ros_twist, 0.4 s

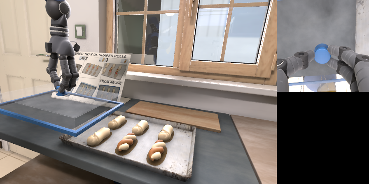R 496 -628 143, 3 2 -100, -76 -64 -3, 25, tips 0 -28 176, 15 19 178, -15 20 178. Base. Camera -160 -711 281, 92 -31 -24, -31 -95 5

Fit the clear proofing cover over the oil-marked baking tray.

twist: {linear: {x: -0.151, y: -0.189, z: -0.001}, angular: {x: 0.00, y: 0.00, z: 0.00}}
gripper: {position: 0.010}
thumb: {thumb_x: 0.000, thumb_y: 0.000, thumb_z: 0.000}
index: {index_x: 0.000, index_y: 0.000, index_z: 0.000}
middle: {middle_x: 0.000, middle_y: 0.000, middle_z: 0.000}
cmd_vel: {linear: {x: 0.000, y: 0.000}, angular: {z: 0.000}}
